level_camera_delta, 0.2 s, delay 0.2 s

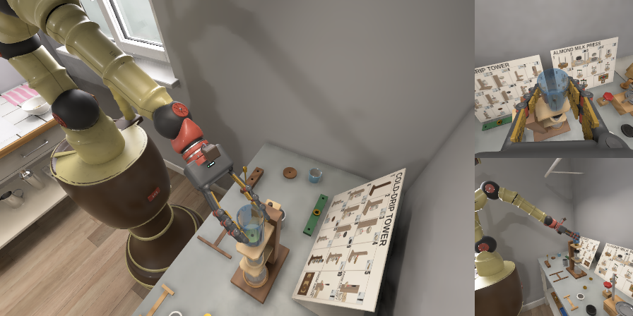R -11 471 241, 56 58 -60, -74 1 -68, 56. Base. Camera 838, -6 74 68, 100 8 0

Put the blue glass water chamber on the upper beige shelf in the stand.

R501509501500500500492 B500500500
